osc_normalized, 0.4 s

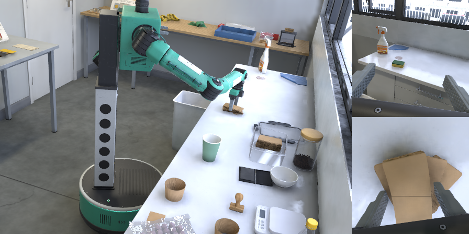R 644 -49 33, -1 0 -100, 57 82 0, 75. L 255 554 327, 100 -5 -7, -6 -100 -7, 110. Base. Camera -22 -2029 920, 14 89 -44, 99 -11 10

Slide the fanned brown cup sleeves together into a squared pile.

[-0.003, -0.003, 0.000, 0.000, 0.000, 0.000, 0.03, 0.000, 0.000, 0.000, 0.000, 0.000, 0.000, -1.00, 0.000, 0.000, 0.000]
